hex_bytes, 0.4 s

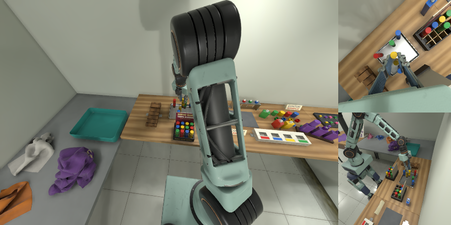R 97 533 577, 16 95 27, 85 0 -52, 21. Base. Camera 680, 0 76 65, 100 0 0

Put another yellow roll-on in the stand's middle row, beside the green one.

802C5B7DE76281C9CFE46800800800
